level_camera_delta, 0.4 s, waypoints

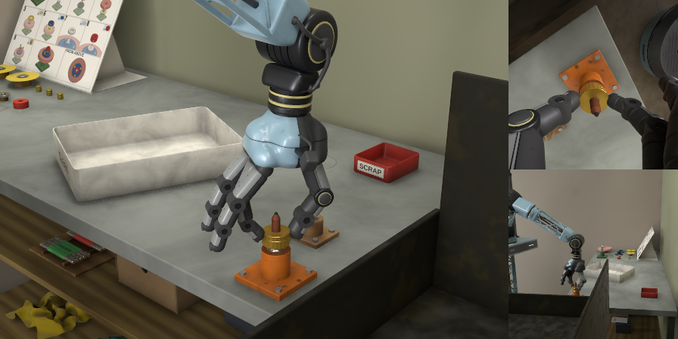R 29 514 981, -9 100 -2, -97 -9 -24, 34, tips 0 -29 175, 30 94 177, 0 28 178, -30 94 176. Camera 603, 0 40 92, 100 1 0

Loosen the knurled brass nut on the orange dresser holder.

R500499502500468500485t500518494i500500500m500469488r500500500
